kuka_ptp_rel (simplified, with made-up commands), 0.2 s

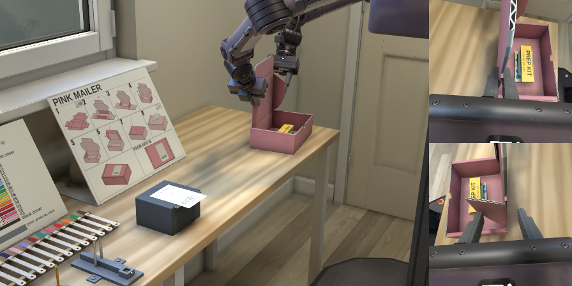R joints 59 43 -84 78 -52 23 24, 489 -96 146, -8 70 -71, 99 12 0, 55. L joints 66 51 -101 94 -29 15 46, 472 82 149, 7 -70 -71, -99 -11 0, 6. Torso joints 805. Base. Camera -362 1713 713, 48 -80 -36, -85 -52 1

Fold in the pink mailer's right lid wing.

R: PTP_REL {A1 -0.28, A2 -1.06, A3 0.40, A4 0.67, A5 0.32, A6 -1.34, A7 1.19}
R: GRIP(54.7)
L: GRIP(0.0)
